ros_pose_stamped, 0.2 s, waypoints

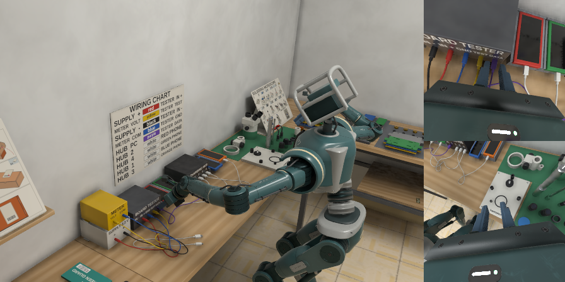R 292 -390 259, 54 39 -74, 59 -81 -1, 26. L 573 409 56, 66 0 -75, -1 -100 0, 21. Base. Camera -373 1606 1087, 46 -78 -43, -85 -53 4
right_pose: {position: {x: 0.2920, y: -0.3901, z: 0.2589}, orientation: {x: -0.889, y: -0.287, z: -0.339, w: 0.113}}
right_gripper: {position: 0.0260}
left_pose: {position: {x: 0.5732, y: 0.4092, z: 0.0557}, orientation: {x: 0.936, y: -0.005, z: 0.353, w: 0.000}}
left_gripper: {position: 0.0208}
base: {forward: 0.0000, left: 0.0000, turn_left: 0.000}

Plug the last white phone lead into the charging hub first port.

right_pose: {position: {x: 0.2918, y: -0.3901, z: 0.2589}, orientation: {x: -0.889, y: -0.287, z: -0.339, w: 0.112}}
left_pose: {position: {x: 0.5555, y: 0.4096, z: 0.0757}, orientation: {x: 0.936, y: -0.006, z: 0.352, w: 0.000}}
